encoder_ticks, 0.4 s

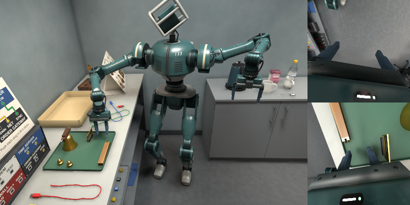R joints 64 53 -72 90 -108 71 22, 544 -279 53, 26 12 -96, 26 -96 -6, 46. L joints 34 113 -30 119 110 -86 16, 295 454 236, 0 0 -100, 0 100 0, 110. Torso joints 380. Base. Camera 1318 325 750, -82 -30 -49, -32 95 -4
2780,2647,1228,3077,816,2855,2297,46,2436,3336,1706,3402,3295,1068,2228,110,380,0,0,2048

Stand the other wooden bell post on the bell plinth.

2770,2510,1234,2950,669,2683,2321,46,2436,3336,1706,3402,3295,1068,2228,110,380,0,0,2048
